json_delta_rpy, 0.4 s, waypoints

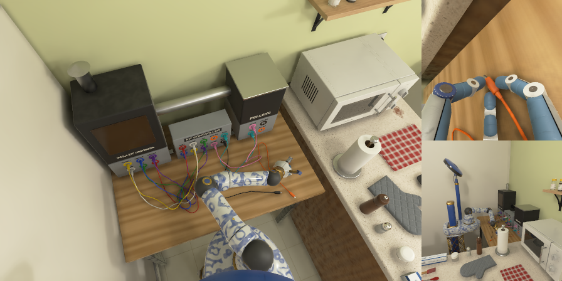R 445 -388 16, 38 -66 -65, -32 56 -76, 18, tips 0 -19 147, 15 6 146, -15 6 146. Base. Camera 9 180 1335, 47 -15 -87, -32 -95 -1

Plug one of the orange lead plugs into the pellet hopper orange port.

{"arm": {"position": {"x": 0.5, "y": -0.6, "z": -2.6}, "rotation": {"roll": 0.1, "pitch": 0.1, "yaw": 0.0}, "grip": 0.00, "thumb": {"thumb_x": 0.0, "thumb_y": 5.8, "thumb_z": -0.1}, "index": {"index_x": -19.4, "index_y": -5.5, "index_z": -7.7}, "middle": {"middle_x": 19.3, "middle_y": -5.6, "middle_z": -7.8}}, "base": {"forward": 0.2, "left": -0.1, "turn_left": 0.0}}
